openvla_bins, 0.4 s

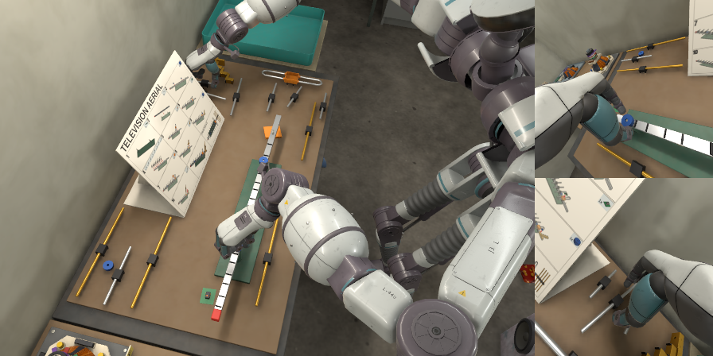R -236 -337 1554, -5 59 80, -99 9 -12, 39, tips 21 17 154, 22 99 155, 9 54 93. L -81 182 1125, -4 59 80, 87 -37 32, 18, tips 22 -31 153, 23 -85 155, 9 -54 93. Base. Camera 1119, 5 -59 -80

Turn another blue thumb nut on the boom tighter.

128 128 128 128 128 128 84 128 128 128 128 128 128 128 128 128 129 126 130 128 128 128 35 127 131 128 129 132 128 128 128 128 128 128 128
